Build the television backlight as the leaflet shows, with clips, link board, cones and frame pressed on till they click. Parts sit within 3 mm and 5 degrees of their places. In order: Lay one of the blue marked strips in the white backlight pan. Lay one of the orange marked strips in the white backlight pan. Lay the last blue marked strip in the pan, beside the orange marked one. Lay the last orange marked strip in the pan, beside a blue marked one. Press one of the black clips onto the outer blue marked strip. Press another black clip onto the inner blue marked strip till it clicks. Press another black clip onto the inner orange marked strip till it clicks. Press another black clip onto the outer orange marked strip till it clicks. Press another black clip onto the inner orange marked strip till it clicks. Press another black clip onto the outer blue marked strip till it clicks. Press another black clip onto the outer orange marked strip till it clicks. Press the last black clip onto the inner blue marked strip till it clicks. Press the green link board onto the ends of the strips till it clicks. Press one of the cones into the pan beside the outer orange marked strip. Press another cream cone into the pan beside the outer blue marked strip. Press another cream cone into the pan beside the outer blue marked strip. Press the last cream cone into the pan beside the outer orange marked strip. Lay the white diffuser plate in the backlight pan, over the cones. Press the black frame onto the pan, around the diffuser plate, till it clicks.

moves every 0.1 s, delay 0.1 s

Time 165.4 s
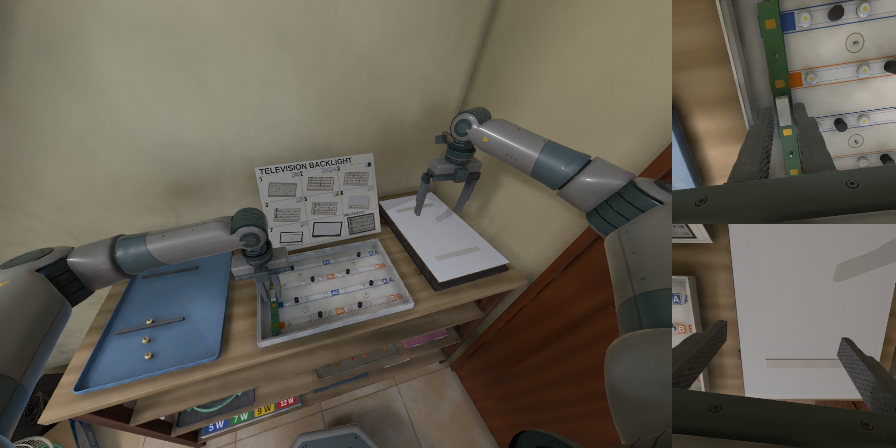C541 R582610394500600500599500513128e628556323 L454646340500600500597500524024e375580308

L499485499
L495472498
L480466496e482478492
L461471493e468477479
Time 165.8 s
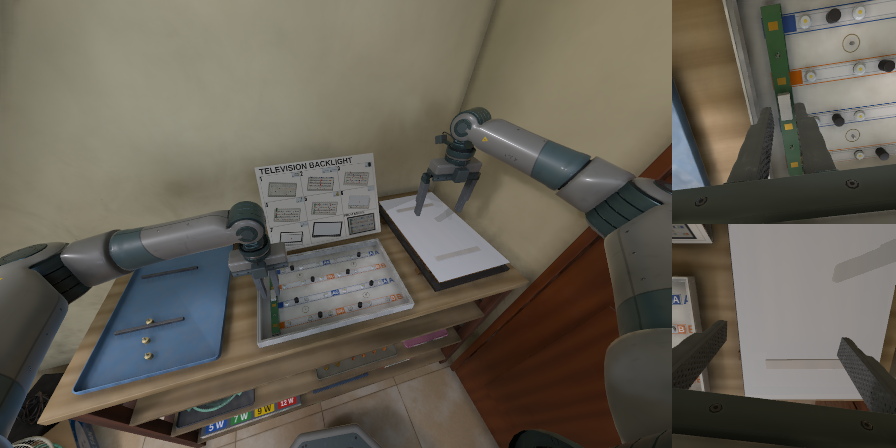C541 R582610393500600500599500513128e628556323 L452639340500600500597500524024e373576308

L446482490
L438491489
L435497488
L434499488
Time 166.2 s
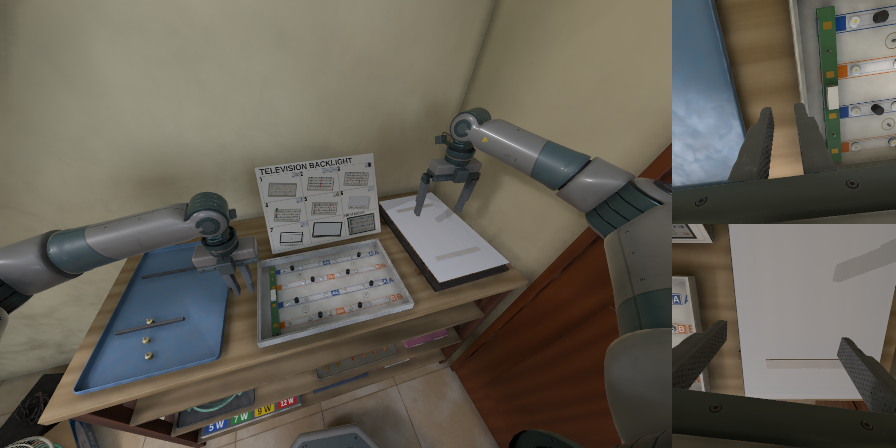C541 R582610394500600500599500513128e628557323 L432634337500600500597500524024e358571294

L435500488
L435500488
L435499488
L435499486
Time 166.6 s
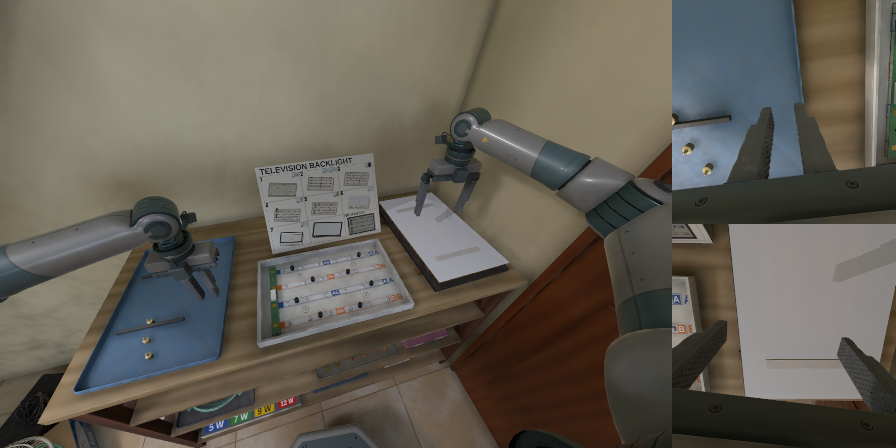C541 R582610394500600500599500513128e628557323 L409634333500600500597500524024e346568276

L439499479e475487448
L446499469
L461499455
L476500444
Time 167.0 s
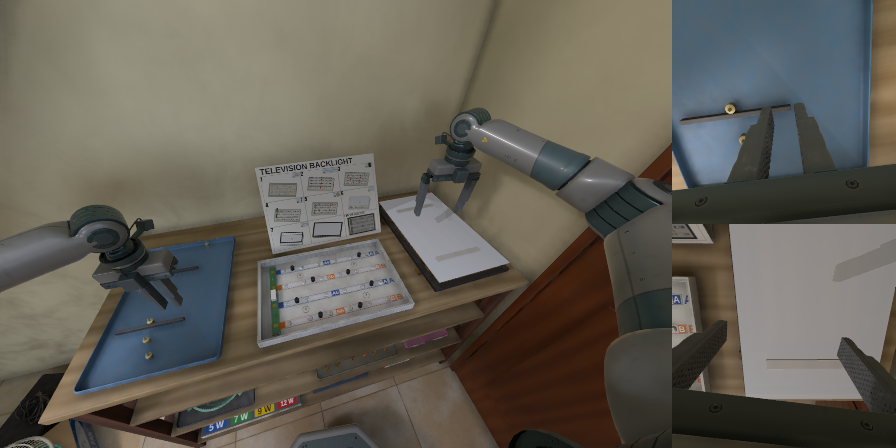C541 R582610394500600500599500513128e628557323 L390634324500600500597500524024e337564257

L489502440
L496505443
L499513458
L501519474
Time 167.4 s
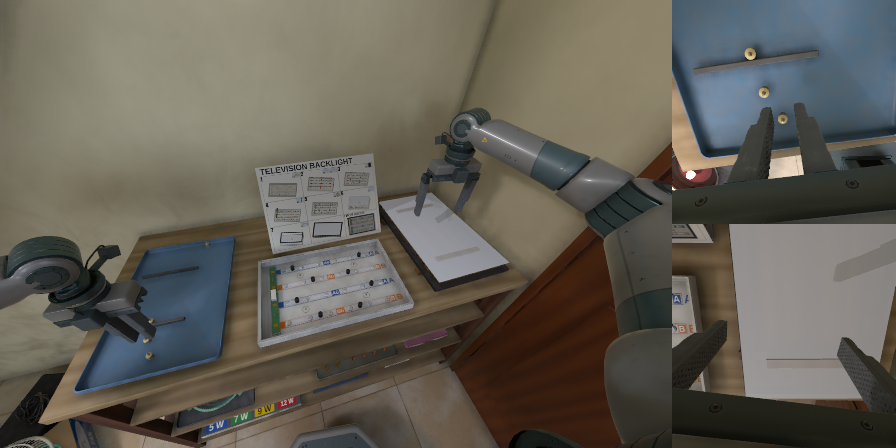C541 R582610394500600500599500513128e628557323 L386636307500600501597500524024e333561242

L501516488
hold
L500502499
hold
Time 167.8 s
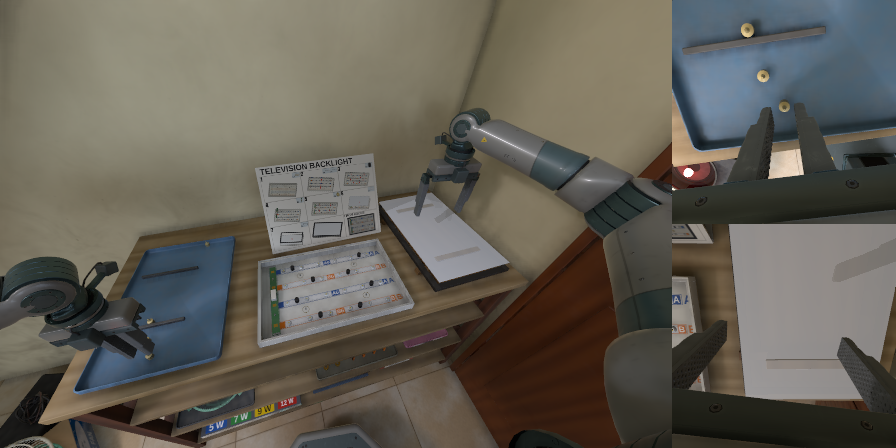C541 R582610394500600500599500513128e628557323 L387641302500600500597500524024e333561237

hold
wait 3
L501499500
hold
hold
